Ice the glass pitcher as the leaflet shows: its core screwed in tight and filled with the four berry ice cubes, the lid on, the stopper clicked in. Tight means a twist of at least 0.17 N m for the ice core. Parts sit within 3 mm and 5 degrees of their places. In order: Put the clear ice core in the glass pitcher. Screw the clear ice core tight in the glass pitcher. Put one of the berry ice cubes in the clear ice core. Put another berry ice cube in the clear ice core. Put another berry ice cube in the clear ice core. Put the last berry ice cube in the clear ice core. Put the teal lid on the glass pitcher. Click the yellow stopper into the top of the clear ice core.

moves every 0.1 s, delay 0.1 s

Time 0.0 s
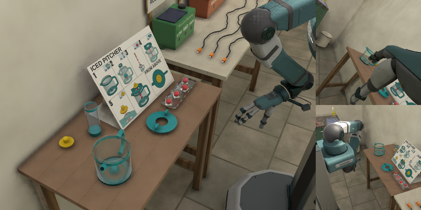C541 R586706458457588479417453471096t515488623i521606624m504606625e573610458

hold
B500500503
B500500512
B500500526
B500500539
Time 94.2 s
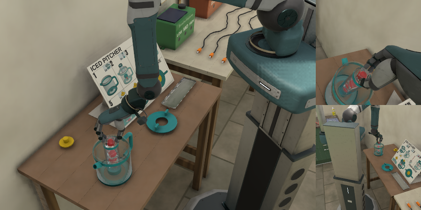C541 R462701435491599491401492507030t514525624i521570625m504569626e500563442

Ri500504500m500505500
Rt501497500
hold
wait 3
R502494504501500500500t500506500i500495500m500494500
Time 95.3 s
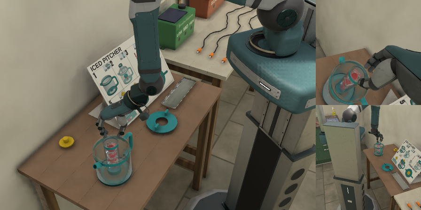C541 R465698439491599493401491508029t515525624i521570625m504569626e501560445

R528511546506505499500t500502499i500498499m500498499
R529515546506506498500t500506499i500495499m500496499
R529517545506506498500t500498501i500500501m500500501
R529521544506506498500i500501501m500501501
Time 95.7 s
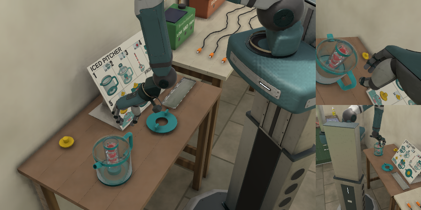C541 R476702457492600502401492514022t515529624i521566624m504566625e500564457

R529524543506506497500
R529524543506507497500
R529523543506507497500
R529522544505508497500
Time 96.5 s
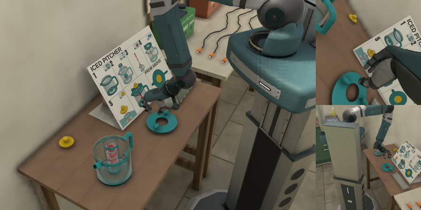C541 R501722495503598518406497534025t515527625i521567625m504567626e510586493

R525521538504507496500
R518517529503505497500
R512513518502503498500
R506507509
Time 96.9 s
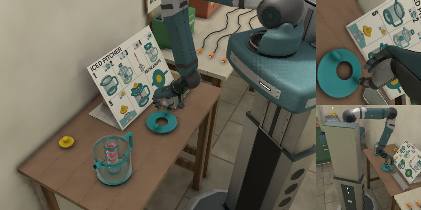C541 R509729507509597522409499541025t515527625i521567625m504567626e516591502

hold
hold
hold
R501507500
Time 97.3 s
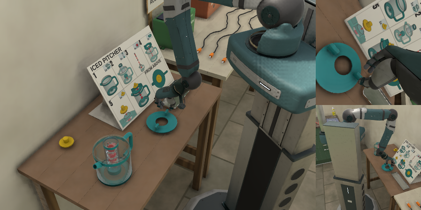C541 R511731510510597523409500542025t515527625i521567625m504567626e518593504

R501515500t500506500i500495500m500494500
R501519500
R500516500t500506500i500494500m500494500
R500510499t500506500i500494500m500494500
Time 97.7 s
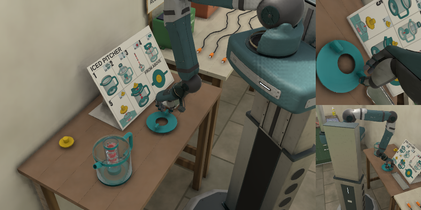C541 R511736510510597523409500542017t515531625i521563626m504563626e518598504

Rt500505500i500494500m500494500
R500500500t500506500i500494500m500494500
Rt500501499m500498499
Rt500509497i500495498m500497498
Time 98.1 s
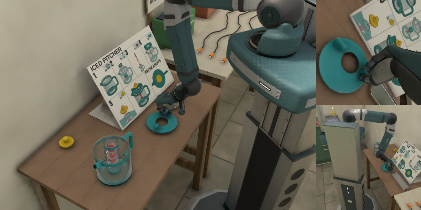C541 R511738510510597523409500542007t515535625i521557626m504557626e518601503

Rt501517494i499491496m501495497
Rt502524491i499487494m501493497
Rt502522491
R500498500t502522491m500492496
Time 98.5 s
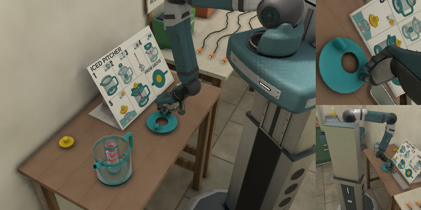C541 R511738510510597523409500542004t515537625i521556625m504557626e518601503

R500491500
R498482499500499500500i499486494
R492471493500497500500
R484463488499495500500
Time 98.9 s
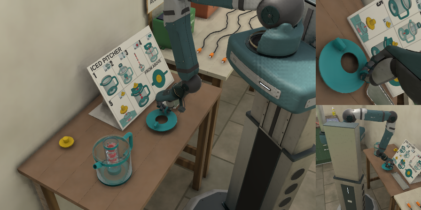C541 R510733509510597523409500541004t516537624i522556625m504556625e518597503

R477459482499493500500
R474459479499491500500
R472460476499491500500
R471461474499490500500
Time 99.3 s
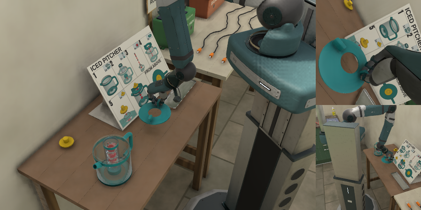C541 R501716502507597523405500531004t516537624i522556625m504556625e512580496

R470462472499490500500
R470464470499490500500
R469467468499490500500
R468470466499489500500
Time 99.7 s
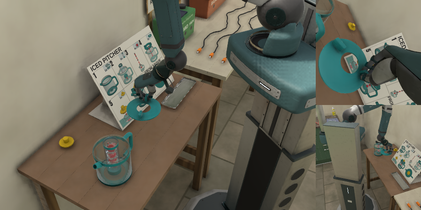C541 R489701491504597523401500517004t516537624i522556625m504556625e509563483

R468473463499489500500
R468477460499489500500
R469482457499488500500
R469488454499488500500
